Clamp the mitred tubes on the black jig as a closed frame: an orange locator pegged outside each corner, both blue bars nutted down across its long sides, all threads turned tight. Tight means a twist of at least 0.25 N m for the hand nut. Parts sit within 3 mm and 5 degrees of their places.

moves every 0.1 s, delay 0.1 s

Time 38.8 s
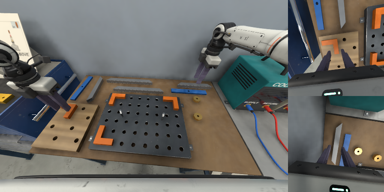C550 R581602370500600500491500400045e592526296 L401596314500600500600500491043e362526251 E500550

hold
L501507501
L501514501
L501518501500501500500
L501519501
L500517501
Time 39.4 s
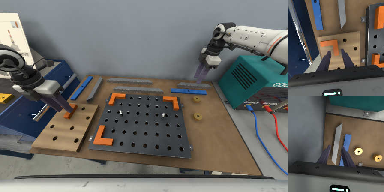C550 R581602370501600500491501400045e593526296 L402603315500600500599500490043e362527252 E500550

L500514500
L500510500
L500507500
L500504500
hold
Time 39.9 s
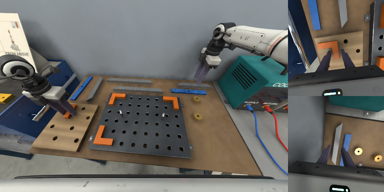C550 R581602370501600500491501400045e593526296 L402609315500600500599500490043e362528253 E500550

hold
L500500500500500500460
L500500500500500500460
L500500500500500500460
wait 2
L500500500500500500476
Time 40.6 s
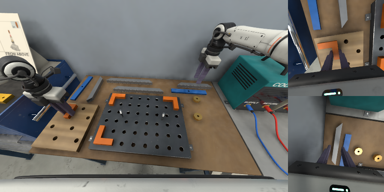C550 R581602370501600500491501400045e593526296 L402609315500600500599500490024e362528253 E500550

hold
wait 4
L500493500e500495499
L500484500
L501474501
L502469500
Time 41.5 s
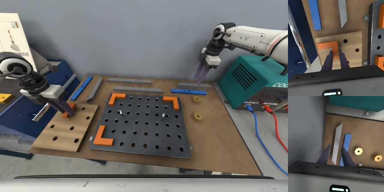C550 R581602370501600500491500400045e593526296 L402604315500600499599500490023e362527252 E500550

L506467499501501500500
L509468497501503500500
L515471495500505500500
L523474493500508500500
L537480489500512501500e507484513
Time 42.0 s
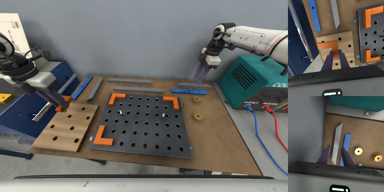C550 R581602370501600500491500400045e593526296 L409588312501600499598499482023e363523253 E500550

L549485485501516501500e511483520
L555491483500518500500e514483525
L558496482500520499500e518480528
L558499482500521499500
L559499481500522499500
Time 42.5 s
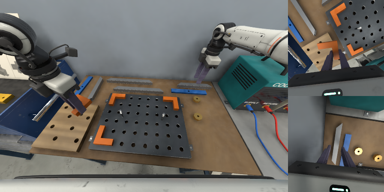C550 R581602370501600500491500400045e593526296 L438584303499600500586500450023e372513268 E500550

L559499481500523499500
L559499482500524499500e541482537
L559499482500524499500e547483536
L560498482501524499500e551486534
L560498482501523499500e555489531
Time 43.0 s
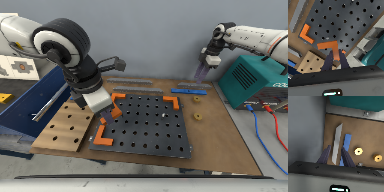C550 R581602370501600500491500400045e593526296 L472584292499600500552501415023e396504288 E500550

L560499481500523499500e558493527
L560499482500523498500e559495521
L560498482500522498500e560497516
L559498482500521499500e561500511
L559499482500520499500e561503506
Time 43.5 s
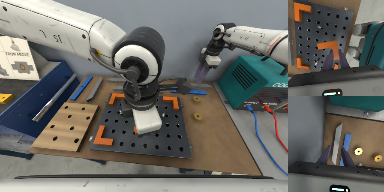C550 R581602370501600500491500400045e593526296 L501584282498600500517500401023e430501299 E500550

L559503483500517498500e559505501
L555508484500515498500
L540519488500511498500
L524529493501507498500
L511528498
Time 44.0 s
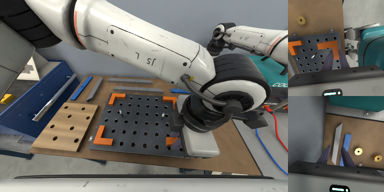C550 R581602370501600500491501400045e592526296 L524593275499600500492499400023e456507298 E500550

L504520500
L501510501500500499500
hold
hold
L501498501
hold
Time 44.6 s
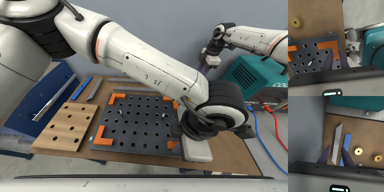C550 R581602370501600500491501400045e592526296 L525599274499600500491499400023e457510299 E500550

L500502500501500499500
L500505500
L500507500
L501506501500501499500
L501505501
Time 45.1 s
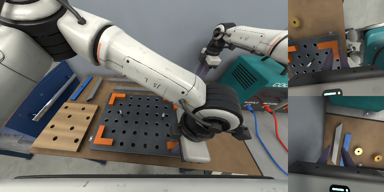C550 R581602370501600500491500400045e592526296 L525602275500600500491500400023e458512299 E500550

L500504501
L500504500
L500505499
L500507500501500499500
L500508500
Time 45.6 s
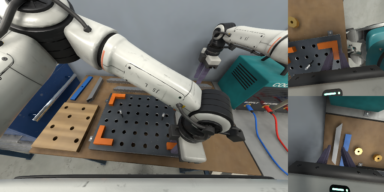C550 R581602370501600500491500400045e593526296 L525605275500600500491500400023e458513300 E500550

L501507500
L501505500
L501503500
L501501500
L501500500
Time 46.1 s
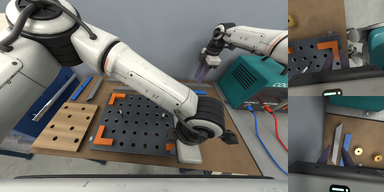C550 R581602370501600500491501400045e593526296 L525609275500600500491500400023e459515300 E500550

hold
L501499500500500499500
hold
L501501500500500499512
hold
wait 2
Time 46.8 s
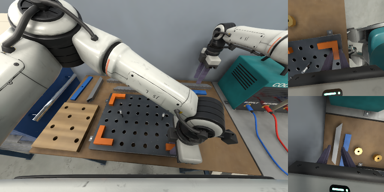C550 R581602370501600500491501400045e593526296 L525609275501600500491500400035e459515300 E500550

L499499500500500500500
L499492500
L498483502500499500500
L493475512499491500500
R500500500 L486472524499482500500
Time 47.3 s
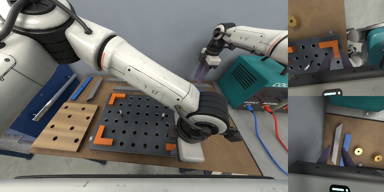C550 R581602370500600500491501400045e592526296 L524603277501600500496500400035e456512300 E500550

L477481538498472500500
L471493547497463500500
L469499551497457499500e461497503
L471500551497455499500e464497500
L472500550498454499500
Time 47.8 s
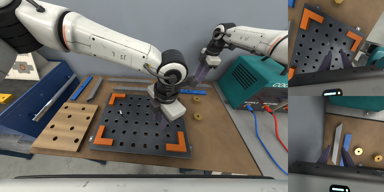C550 R581602370501600501491501400045e593526296 L510597302504600496562494421035e435509302 E500550

L473501548499454499500
L474500547499454498500
L475500546499454497500
L475500547500454497500
L475500547501453498500
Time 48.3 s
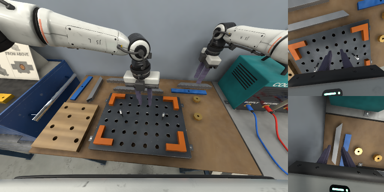C550 R581601370500600501491501400045e593526296 L496597328511599499599489498035e421509301 E500550

L474499547501453498500
L473499548502454497500e493495497
L471500550503454498500
L471500552503454498500
L470500553503455498500
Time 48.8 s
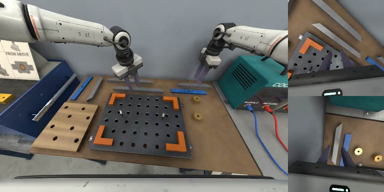C550 R581602370501600501491501400045e593526296 L480597355511599512564484575035e419509300 E500550

L468501554503457499500
L470502550503464500500
L475504543503472500500
L484509528502482500500
L494513514501492500500
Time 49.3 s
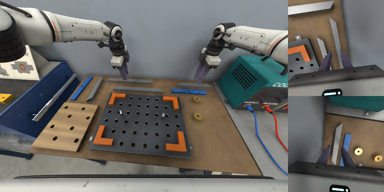C550 R581602370501600500491501400045e593526296 L466599379503598520509480598035e426516303 E500550

L499510505
L500504501501500501500
hold
hold
L501506502
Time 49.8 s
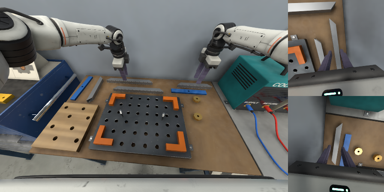C550 R581602370501600500491501400045e593526296 L466602380502598521508479598035e427517304 E500550

L502513503500501500500
L503518504e502516502
L502518504e503517503
L501517503
L501513503
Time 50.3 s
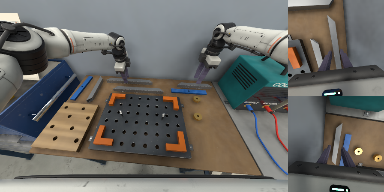C550 R581602370501600500491501400045e593526296 L467610382502598520509480598035e429525305 E500550

L500509502
L500507501
hold
L500501501
L500500501500500500464
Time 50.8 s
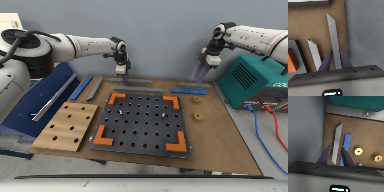C550 R581601370501600500491501400045e593526296 L467613383502598521509479597035e430527306 E500550

hold
hold
L500501500
hold
hold
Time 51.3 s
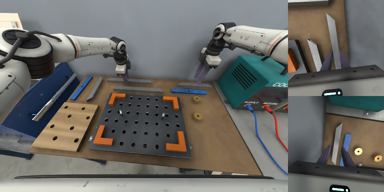C550 R581601370501600501491501400045e593526296 L467613383502598520509479598026e430527306 E500550

hold
hold
L500495499
L500485497
L500470494
L501458490501502500500
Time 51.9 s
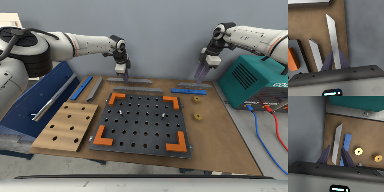C550 R581602370501600500491500400045e593526296 L467609381501598520509480598025e428522305 E500550

L505454485500510500500
L509459481498521500500
L512467479497533500500
L514474478497541500500
L516480477497544501500
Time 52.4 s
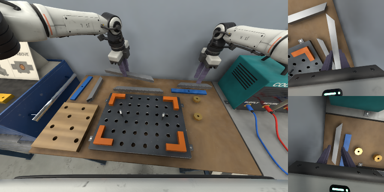C550 R581601370500600500491500400045e593526296 L472588371509598515553482583025e420512301 E500550

L517484477498545502500
L517489477498545502500
L516492478498545502500
L516495478498545502500
L516496478499545503500
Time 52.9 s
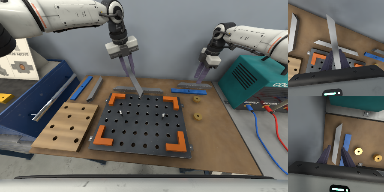C550 R581601370501600500491500400045e593526296 L480582360512599503597488522025e422512302 E500550

L516498479500544503500
L516499479500544502500e510499501
L516499479501545502500e510497501
L515498479501545502500
L517498478501544502500
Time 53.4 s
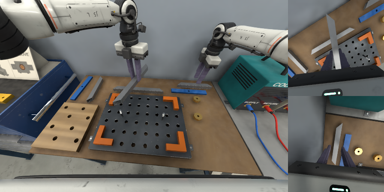C550 R581602370501600500491500400045e593526296 L488582348506600496580493441025e427512303 E500550

L517500478502544502500
L519502477502545501500
L519507477502543501500
L516518481502535500500
L512527486501526500500
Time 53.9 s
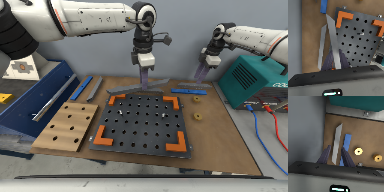C550 R581602370501600500491500400045e592526296 L498585336500600499510499401025e431515304 E500550

L506526492500514500500
L502519497
L500509500500500500500
hold
hold
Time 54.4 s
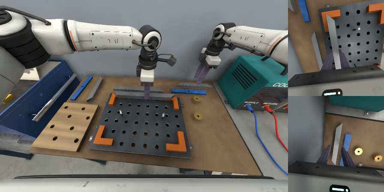C550 R581602370501600500491500400045e593526296 L500596333500600499492499400025e432519305 E500550

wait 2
L499502499501501501500
L499506499501502501500
L500508500
L500508500
L499506500501500500500
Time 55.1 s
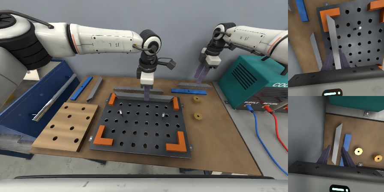C550 R581602370501600500491500400045e593526296 L500599333500600500491500400025e432521305 E500550

L499504500
L500501500
hold
hold
hold
L500502500
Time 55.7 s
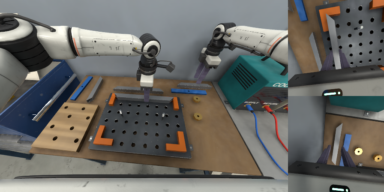C550 R581602370501600500491500400045e593526296 L500601333500600501491501400025e431521305 E500550

L500505500499500500500
L500507500
L500508501
L500508501
L499507501
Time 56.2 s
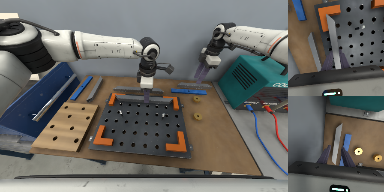C550 R581602370501600500491500400045e593526296 L500605333500600500491500400025e432524306 E500550

L499504501
L500502501e502498500
hold
hold
hold
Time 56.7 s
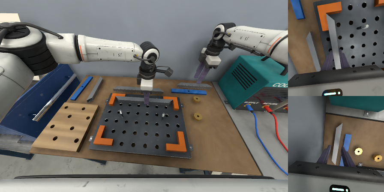C550 R581602370501600500491501400045e593526296 L500607334500600499491499400025e432524306 E500550

L500500501501500500512
hold
hold
hold
hold
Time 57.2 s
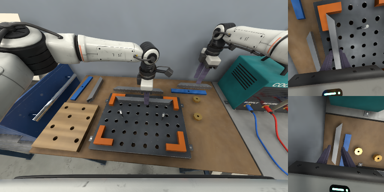C550 R581602370501600500491501400045e593526296 L500607334500600500491500400037e432524306 E500550

hold
L499497499
L499490499
L498480505499500500508
L496471515
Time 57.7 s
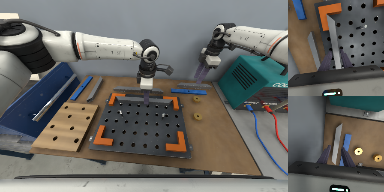C550 R581602370501600500491501400045e593526296 L500602335500600500491500400037e432522305 E500550

L491474529
L485486544
L483501549
L485512544
L490516530
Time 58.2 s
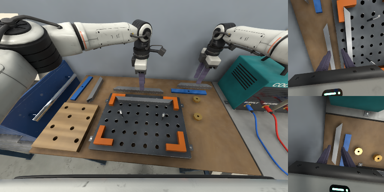C550 R581602370501600500491501400045e593526296 L493597356500600499491499400045e438525306 E500550

L495518515
L499514505
L500507501
L501502500501499500500
L500500500
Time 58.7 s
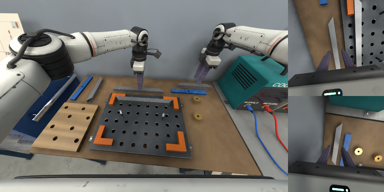C550 R581602370501600500491501400045e593526296 L492603360500600499492499400045e440528306 E500550

hold
hold
L501507501
L501513502500501500500
L500518502
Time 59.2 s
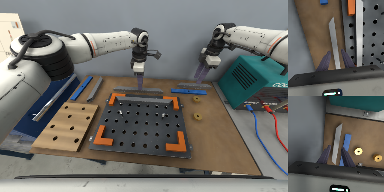C550 R581602370501600500491501400045e593526296 L492606360500600500491500400045e440530306 E500550

L500519501
L500517500
L500514500
L500510500
L500507500
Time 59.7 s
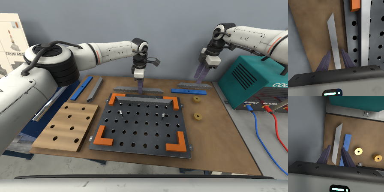C550 R581602370501600500491501400045e593526296 L492614360500600500491500400045e441534306 E500550

hold
hold
L500500500500500500460
L500500500500500500460
L501501500500500500460
hold
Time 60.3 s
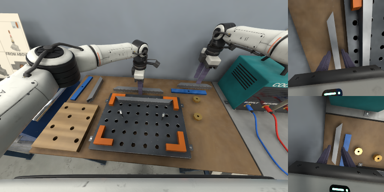C550 R581602370501600500491501400045e593526296 L492615360500600500491500400032e442535306 E500550

L500500500500500500468
hold
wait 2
L500492500
L500481500
L500466499
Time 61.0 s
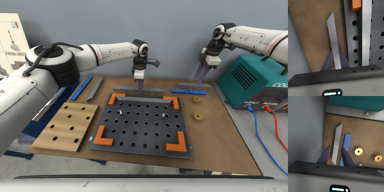C550 R581602370501600500491500400045e593526296 L492612360500600500491500400025e441533306 E500550

L500455495
L501451488
L502455479
L502463466e478471494
L503470453e475472493
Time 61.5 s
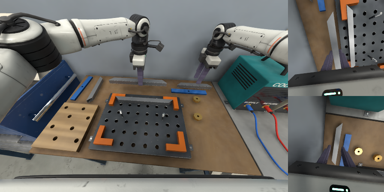C550 R581602370500600500491500400045e593526296 L493589351500600500491500400025e433519304 E500550

L503481444e475479493
L504491439e477485493
L503498437e481487493
L504499437
L504499436
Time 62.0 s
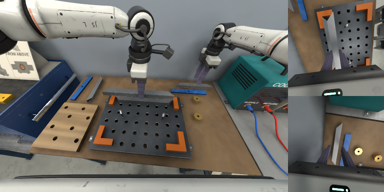C550 R581602370500600500491500400045e593526296 L494584319500600501491501400025e421509301 E500550

L505499437
L505501438
L505505440
L503517454e512497501
L502528470e513505504
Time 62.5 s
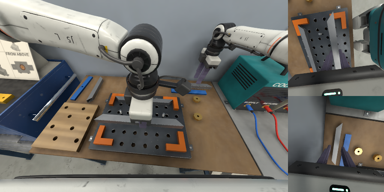C550 R581602370500600500491501400045e592526296 L496589287500600501491501400025e423505300 E500550

L501528485e510510505
L501521495
L501510499
hold
hold
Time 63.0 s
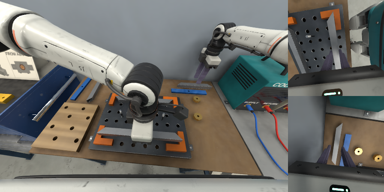C550 R581602370501600500491501400045e593526296 L496597284500600500491500400025e426509301 E500550

L500503500
L500508500
L500510500
L500509500
L500507500
L500504500
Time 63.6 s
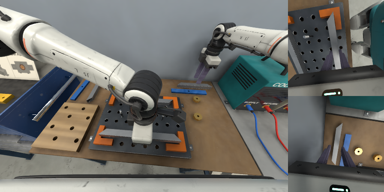C550 R581602370501600500491501400045e593526296 L496602284500600500491500400025e427512302 E500550

L500502500
hold
hold
hold
L500501499501500501500
L500504499
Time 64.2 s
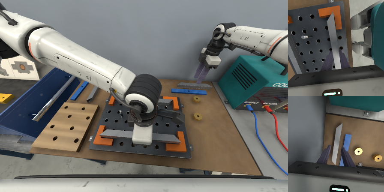C550 R581602370501600500491500400045e593526296 L496603284500600500491500400025e428512303 E500550

L499507499
L499508499
L500507499
L500506498
L500505498
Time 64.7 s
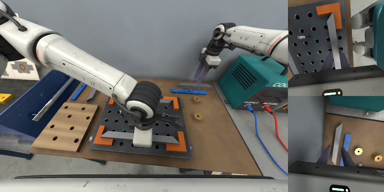C550 R581602370501600500491500400045e593526296 L496607283500600501491501400025e429514303 E500550

L500503499
hold
L499500499
hold
hold
L499501499500500501512
